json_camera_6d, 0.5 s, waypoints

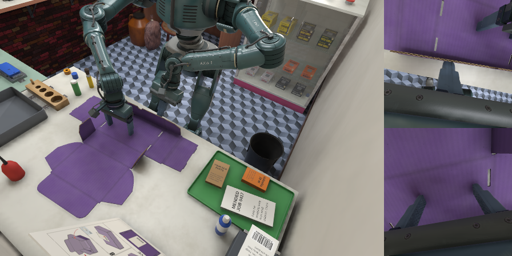R -279 -4 888, -9 68 73, -89 -38 25, 89. L -122 -56 878, -32 76 56, -85 -49 19, 0. Base. Camera 1495, 8 -66 -74
{"right": {"position": [-0.279, -0.004, 0.888], "rotation": [-0.448, 0.630, -0.634, -0.890, -0.382, 0.249], "gripper": 0.089}, "left": {"position": [-0.122, -0.056, 0.878], "rotation": [-0.423, 0.415, -0.805, -0.848, -0.495, 0.191], "gripper": 0.000}, "base": [0.000, 0.000, 0.000]}

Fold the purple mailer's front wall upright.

{"right": {"position": [-0.281, 0.000, 0.898], "rotation": [-0.445, 0.639, -0.627, -0.892, -0.379, 0.247], "gripper": 0.090}, "left": {"position": [-0.144, -0.006, 0.872], "rotation": [-0.441, 0.504, -0.743, -0.844, -0.515, 0.152], "gripper": 0.000}, "base": [-0.001, 0.000, 0.000]}
